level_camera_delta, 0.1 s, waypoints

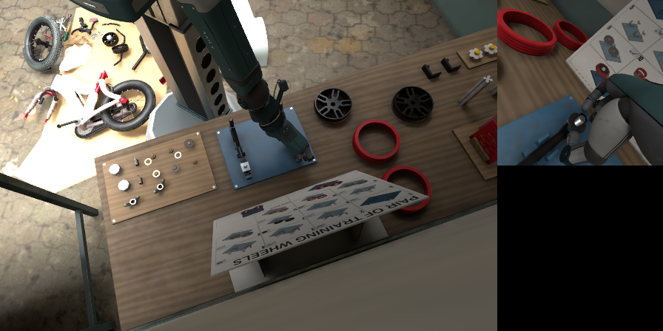R 75 796 332, 11 99 7, 67 -2 -74, 24, tips 17 20 107, 16 73 108, 6 44 70. Base. Camera 825, -7 94 34, 100 7 0

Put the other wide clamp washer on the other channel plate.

R500499500500499501499t500500500i500500500m500500504 B500500500
